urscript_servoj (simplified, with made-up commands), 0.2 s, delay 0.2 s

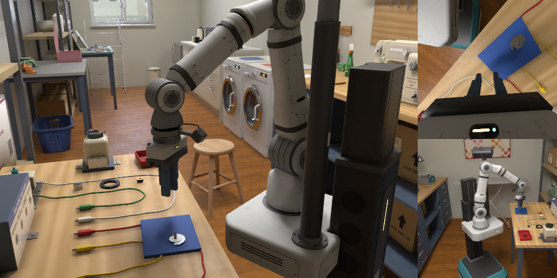R joints -72 5 120 0 55 -124, 184 376 84, 0 -1 -100, -28 96 -1, 26. Torso joints 376. Base. Camera -424 946 474, 62 -73 -31, -76 -64 -1
servoj([-1.2542, 0.0922, 2.0956, -0.0042, 0.9634, -2.1655])
rq_move(194)
set_torso([0.376])
set_base([0.000, 0.000, 0.0000])

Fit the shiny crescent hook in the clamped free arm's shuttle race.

servoj([-1.4481, 0.1798, 2.0034, 0.0096, 0.9653, -2.3585])
